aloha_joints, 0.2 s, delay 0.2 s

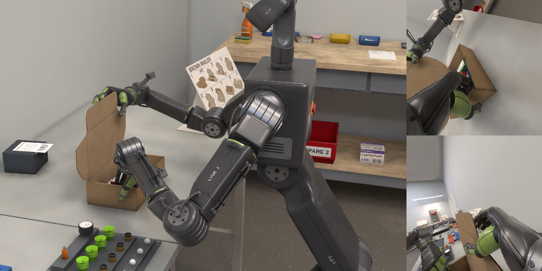R joints 44 12 -6 68 105 -76 -19, 562 -63 1090, -29 91 -30, 72 42 55, 47, tips 15 16 125, 21 77 125, 4 78 125, -13 78 122, -28 81 109. L joints 29 43 -35 115 67 -69 -53, 444 140 902, 38 1 -92, -1 100 1, 27, tips 15 -26 124, 21 -68 126, 4 -68 126, -13 -69 121, -28 -71 110. Torso joints 450. Base. Camera -168 1599 1704, 23 -90 -36, -97 -25 1
[0.503, 0.758, -0.607, 2.015, 1.164, -1.196, -0.922, 0.28, 0.015, -0.026, 0.124, 0.021, -0.068, 0.126, 0.004, -0.068, 0.126, -0.013, -0.069, 0.121, -0.028, -0.071, 0.110, 0.761, 0.218, -0.113, 1.179, 1.833, -1.328, -0.338, 0.48, 0.015, 0.016, 0.125, 0.021, 0.077, 0.125, 0.004, 0.078, 0.125, -0.013, 0.078, 0.122, -0.028, 0.081, 0.109, 0.450, 0.000, 0.000, 0.000]

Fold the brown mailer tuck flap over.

[0.503, 0.758, -0.607, 2.015, 1.164, -1.196, -0.922, 0.17, 0.015, -0.031, 0.124, 0.021, -0.062, 0.126, 0.004, -0.062, 0.126, -0.013, -0.065, 0.121, -0.028, -0.066, 0.110, 0.763, 0.210, -0.102, 1.178, 1.838, -1.337, -0.415, 0.37, 0.016, 0.028, 0.123, 0.021, 0.072, 0.125, 0.004, 0.075, 0.125, -0.013, 0.075, 0.122, -0.028, 0.077, 0.109, 0.450, 0.000, 0.000, 0.000]
